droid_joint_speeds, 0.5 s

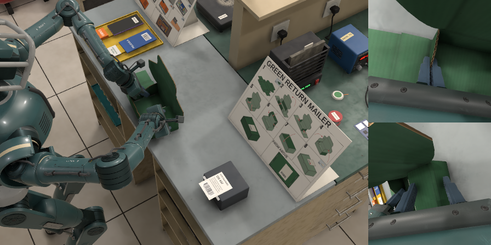R joints 117 37 -133 105 98 -22 70, 530 -91 930, 40 49 -77, 0 -84 -54, 55. L joints 95 30 -108 108 57 -71 88, 514 94 885, 51 1 -86, 2 -100 0, 3. Torso joints 350. Base. Camera 247 -1022 2278, 21 54 -82, 93 -38 -1

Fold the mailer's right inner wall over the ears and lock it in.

[-0.15, -0.28, 0.21, 0.12, -1.12, -0.84, 0.91, 0.61, 0.00, 0.00, 0.00, 0.00, 0.00, 0.00, 0.00, 1.00, -0.002, 0.000, 0.000, 0.000]
